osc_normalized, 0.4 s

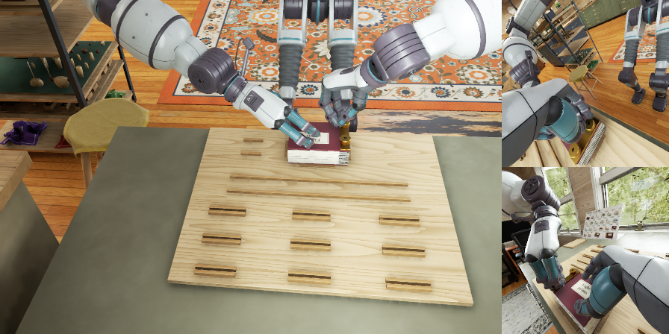R 599 -32 85, -21 69 -70, 89 43 16, 50, tips 22 23 153, 30 93 154, 5 95 155. L 571 55 92, 1 -1 -100, 54 84 0, 0, tips 12 -55 147, 35 -70 156, 10 -65 153. Base. Camera 1431 -30 772, -71 -11 -70, -11 99 -5

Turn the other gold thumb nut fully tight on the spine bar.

[0.000, 0.000, 0.000, 0.000, 0.000, 0.000, 0.10, 0.000, 0.000, 0.000, 0.000, 0.000, 0.000, 0.002, -0.007, 0.000, 0.012, -0.027, 0.022, -0.015, -0.014, 0.002, 1.00, 0.002, -0.024, -0.002, -0.006, 0.020, -0.002, -0.003, 0.018, -0.001, 0.000, 0.000, 0.000]
